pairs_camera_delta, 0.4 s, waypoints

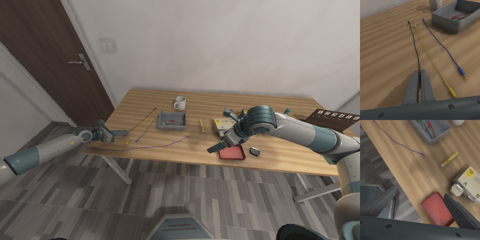R 193 109 600, -22 43 88, 73 -52 44, 128. L -379 87 837, 45 3 89, 81 42 -41, 7. Base. Camera 673, 0 -70 -71

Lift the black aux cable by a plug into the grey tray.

R: position x=+0 y=+0 z=+0 | L: position x=+14 y=-43 z=-8 grip=-6 | base forward=+0 left=+0 turn_left=+0.0
